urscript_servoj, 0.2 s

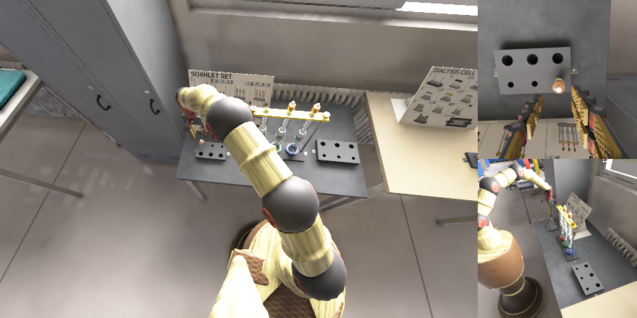R joints -52 48 24 57 0 51 41, 493 582 871, 0 -1 -100, -19 98 -1, 45. Torso joints 268. Base. Camera 36 219 1735, 40 12 -91, 29 -96 1
servoj([-0.8994, 0.8302, 0.4175, 1.0022, -0.0054, 0.8962, 0.7093])
rq_move(167)
set_torso([0.268])
set_base([0.000, 0.000, 0.0000])

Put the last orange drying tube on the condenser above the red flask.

servoj([-0.8989, 0.8460, 0.4265, 0.9980, -0.0007, 0.8655, 0.7063])
set_base([0.000, 0.000, 0.0001])
